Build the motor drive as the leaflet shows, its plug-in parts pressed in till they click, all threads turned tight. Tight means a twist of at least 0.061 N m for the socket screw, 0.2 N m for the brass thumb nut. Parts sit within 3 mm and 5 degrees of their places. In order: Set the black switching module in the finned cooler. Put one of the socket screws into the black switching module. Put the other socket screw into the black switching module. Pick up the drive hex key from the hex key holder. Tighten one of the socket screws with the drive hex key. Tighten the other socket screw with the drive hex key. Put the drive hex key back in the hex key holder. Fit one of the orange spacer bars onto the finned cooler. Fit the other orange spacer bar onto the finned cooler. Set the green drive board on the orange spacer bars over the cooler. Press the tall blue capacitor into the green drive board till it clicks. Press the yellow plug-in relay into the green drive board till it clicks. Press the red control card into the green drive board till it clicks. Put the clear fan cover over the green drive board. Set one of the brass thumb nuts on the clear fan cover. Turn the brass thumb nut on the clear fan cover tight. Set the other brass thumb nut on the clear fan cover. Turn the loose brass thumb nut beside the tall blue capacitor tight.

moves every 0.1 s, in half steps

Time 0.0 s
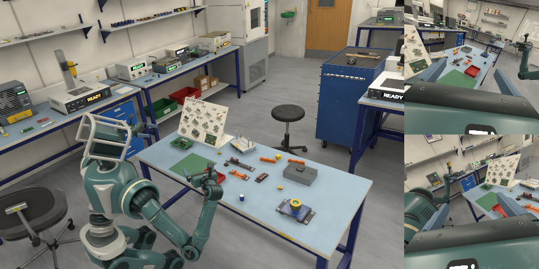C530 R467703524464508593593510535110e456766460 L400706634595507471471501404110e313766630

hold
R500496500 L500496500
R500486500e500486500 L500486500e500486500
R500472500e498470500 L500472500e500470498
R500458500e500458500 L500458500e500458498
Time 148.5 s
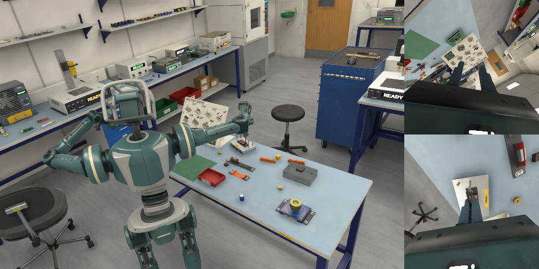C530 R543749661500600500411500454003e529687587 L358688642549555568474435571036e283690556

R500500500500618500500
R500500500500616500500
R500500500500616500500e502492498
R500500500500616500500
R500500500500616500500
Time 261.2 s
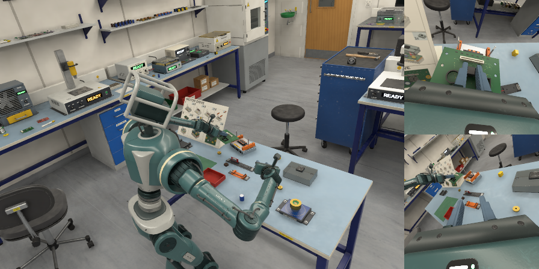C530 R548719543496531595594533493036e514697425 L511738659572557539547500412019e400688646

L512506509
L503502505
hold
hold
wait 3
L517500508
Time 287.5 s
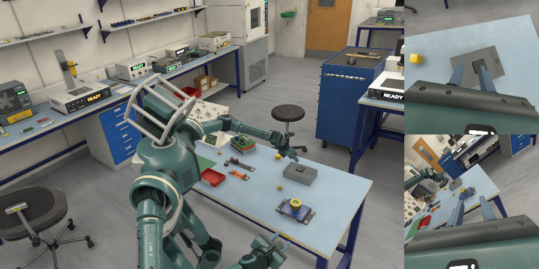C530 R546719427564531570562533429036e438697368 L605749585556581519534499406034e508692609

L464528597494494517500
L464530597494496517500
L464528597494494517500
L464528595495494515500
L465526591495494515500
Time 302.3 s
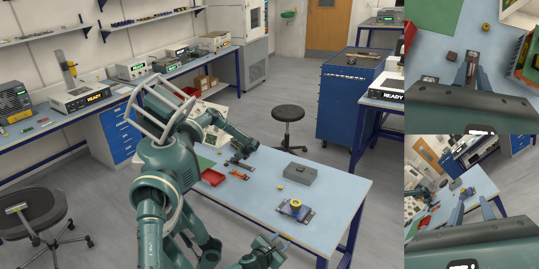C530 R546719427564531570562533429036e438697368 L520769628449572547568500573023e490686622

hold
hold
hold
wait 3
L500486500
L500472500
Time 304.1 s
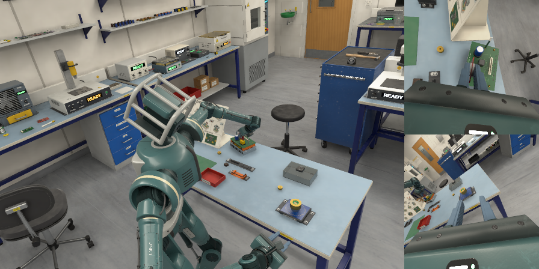C530 R546719427564531570562533429036e438697368 L537743658465573559587501550011e485677626

L549500588
L545514581502504498500
L535532560
L521540537
L509538516
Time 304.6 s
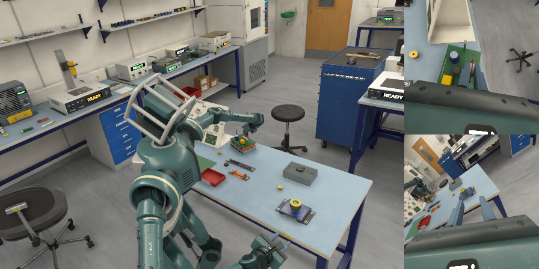C530 R546719427564531570562533428036e438697368 L545749674467572561588500548011e494685620

L503530505
hold
L500506498
hold
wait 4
L500506502
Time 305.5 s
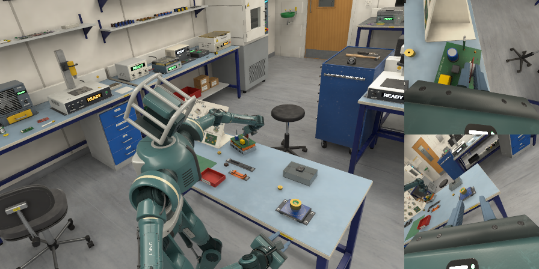C530 R546719427564531570562533429036e438697368 L545752675468572561588499547011e496687619

L500510502
L500512500
L500510500
hold
hold
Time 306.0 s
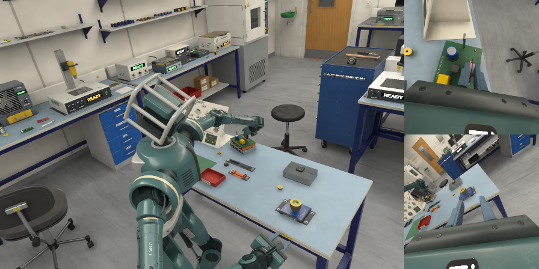C530 R546719427564531570562533429036e438697368 L545754675468572561588499547011e497688618

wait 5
L500510502498500500500
L497516504
L497522504498500500500
L497528505496500499500e507504495
L497530505
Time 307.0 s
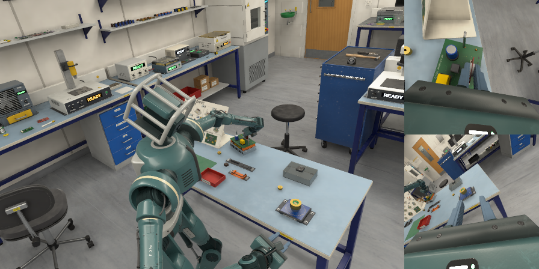C530 R546719426565531570562533429036e438697368 L545755675468573561588499548011e497688618

L497532505
L496534507
hold
hold
L496534507
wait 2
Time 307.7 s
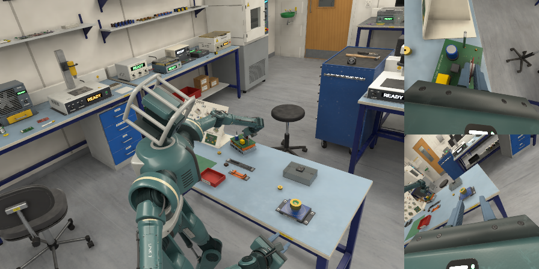C530 R546720426565531570562533429036e438697368 L545755675468572561588499548011e498689617

L497520504496500499500
L500508502498500500500
L500502500
L500496500500500500500
L500494502
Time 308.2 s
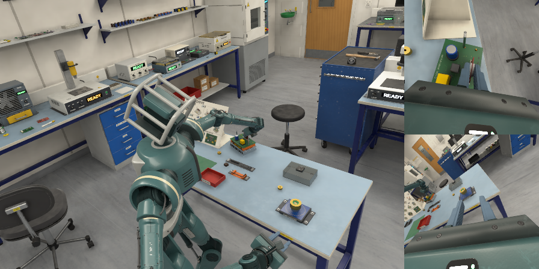C530 R546719427564531570562533429036e439697368 L545755675468572561588499548011e497688618

hold
hold
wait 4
L500502500
L500504500500500500510
L500504500500500500507
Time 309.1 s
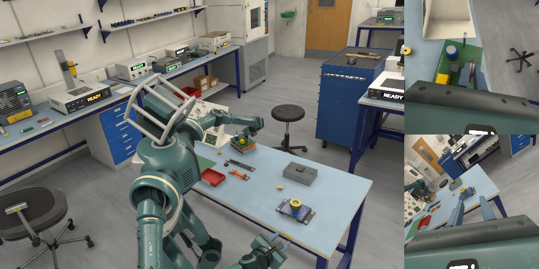C530 R546719427564531570562533429036e438697368 L545755675468572561588499548011e497688618

hold
hold
L500498498
L504486493
L507470487
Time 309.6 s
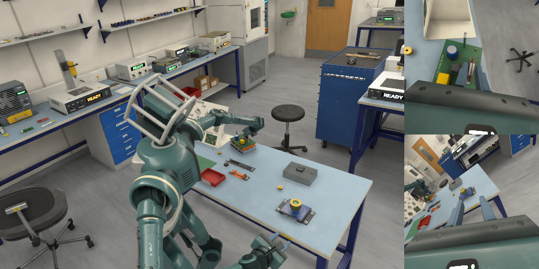C530 R546719427564531570562533429036e438697368 L546753674468572561588499548018e497687619

L510458484
L510454482
L509462486
L506476491
L503490495
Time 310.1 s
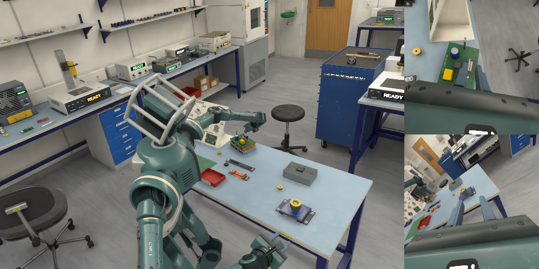C530 R546719427564531570562533429036e438697368 L548744670468572561588499548018e495684620

hold
hold
L500500500
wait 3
L518506483502508500503
L538514465502516502508
L559524443502526502500
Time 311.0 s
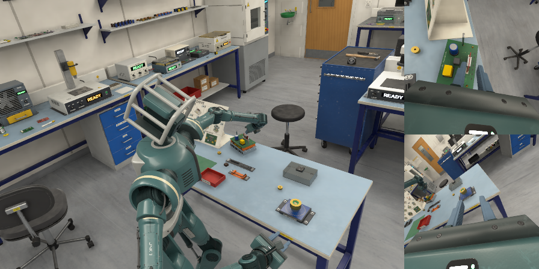C530 R546719427564531570562533428036e438697368 L551745667471572563590499543026e497684619

L569526431504532503506
L576528420504536503500
L577524416504536503505
L575522413504536503500
L573518413504536503505e537514467
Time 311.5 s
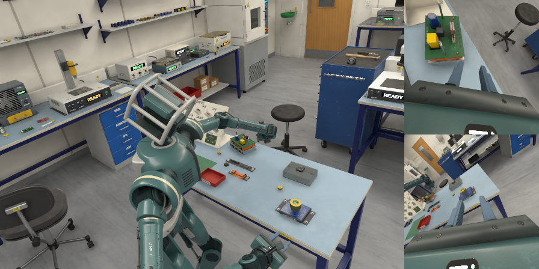C530 R546719427564531570562533428036e439697368 L570752647490569572599501513037e505690612

L570514410504536501500
L568510408504534499505
L563510403504534499500
L561506400504536499504
L559504400504536499500
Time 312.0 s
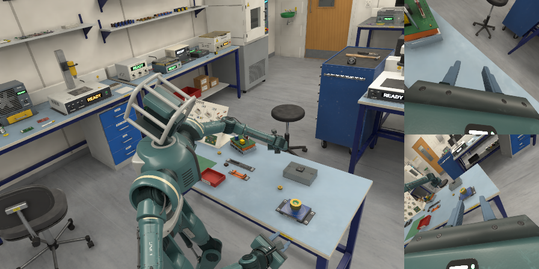C530 R546719427564531570562533428036e438697368 L588754622513566574598501482051e513694604

L556500399505534497500
L552498394505536497500
L549496394507536495503
L545492393507534495500
L540490394505534495500e526502464
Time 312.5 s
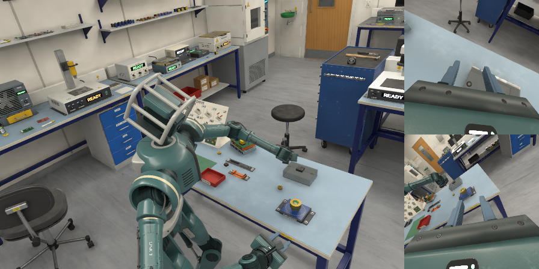C530 R546719427564531570562533428036e438697368 L601753595538561570588500452054e520697594

L534492403505530497500
L527494418505526497500
L520494443503518496500
L514496464500512498500
L506498483500506500500
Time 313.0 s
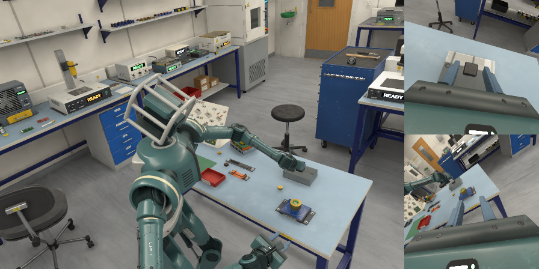C530 R546719427564531570562533429036e439697368 L608751576553558562576500435054e524697587

L501500494
hold
hold
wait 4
L506518509
L512536519
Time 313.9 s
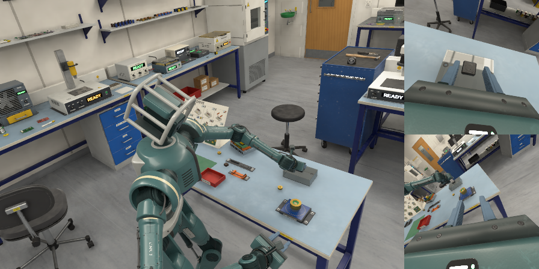C530 R546719427564531570562533429036e438697368 L609754577553558562576500435054e524698587

L514544521
L514538519
L511530515
L508524510
L503514505
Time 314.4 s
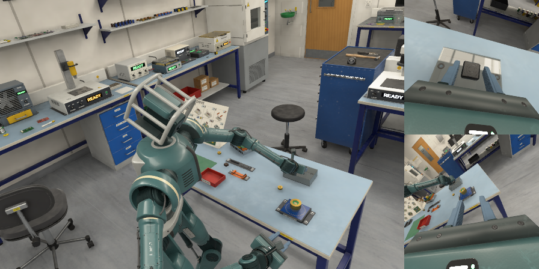C530 R546719427564531570562533428036e438697368 L612762580553558562576500435054e524702583

hold
hold
L500500500498500500493
hold
L500500500500500500493
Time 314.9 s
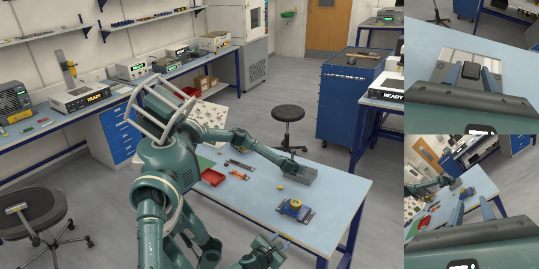C530 R546719427564531570562533429036e438697368 L612762581553558561576499435047e524702584

hold
L500500500500500500493
hold
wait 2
L500480500500500500493
L499460496500502500500
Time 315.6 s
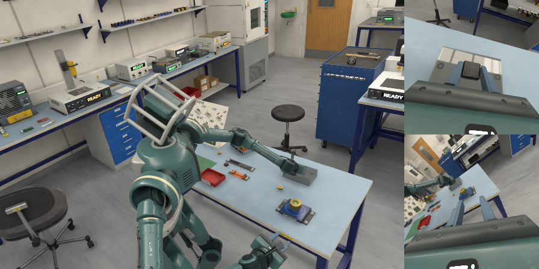C530 R546719427564531570562533429036e438697368 L612761580553558562576500435040e524701584

L489444485500508500500
L475440470500516500500
L460440455500524498500
L449444442500530498500e477468552
L442448435500534500500
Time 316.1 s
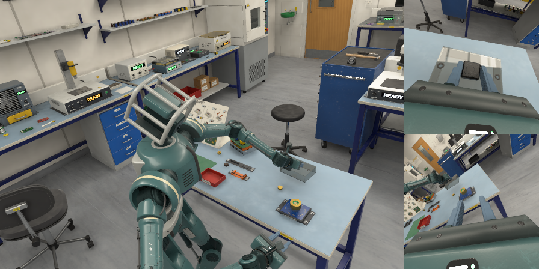C530 R546719427564531570562533429036e438697368 L606748573562558554566499425039e520695595

L440450433500536500500
L440452433500536500500
L442452435500534500500
L451458443500528500500
L459466453500524500500
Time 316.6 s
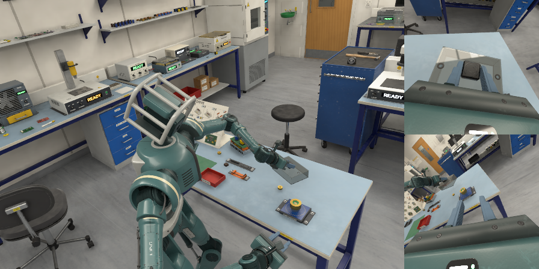C530 R546719427564531570562533429036e438697368 L589735555576558531538499408039e515689604

L472476468500518500500
L482484480500512500500
L492492490
L497496495
hold
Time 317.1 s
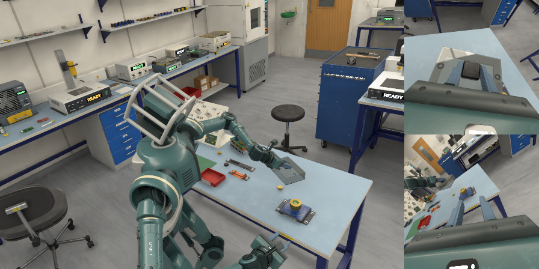C530 R546719427564531570562533429036e438697368 L585731550578558524530500404039e514688605

hold
B499500501
B495503511
B487508529
B479513547
B475516556
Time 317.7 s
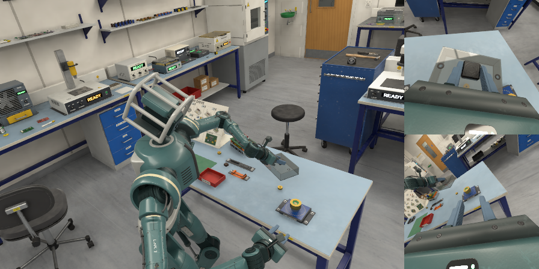C530 R547720438559531575567533433036e444697372 L577731564576558530537500407039e502688615

B476516554
B481512543
B489507525
B494504514
B493507520
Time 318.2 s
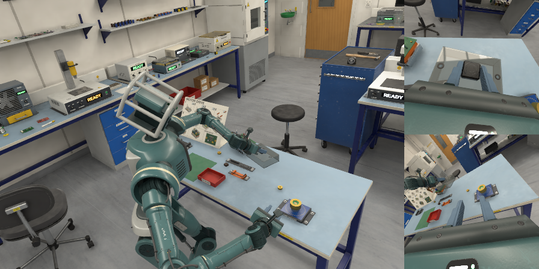C530 R547719461549531582575533443036e454697382 L559731590572558539548499412039e478688630

B487514538
B480519553
B478521557
B481518549
B488512533
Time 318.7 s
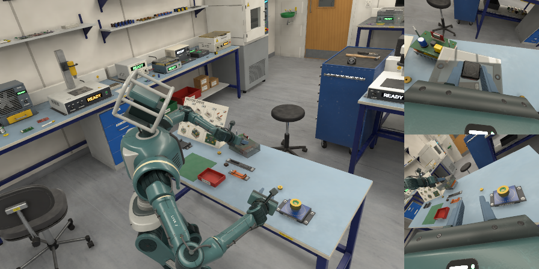C530 R544719491535531589584533456036e465697397 L535731621564558551562499422039e449688646

hold
hold
hold
hold
hold
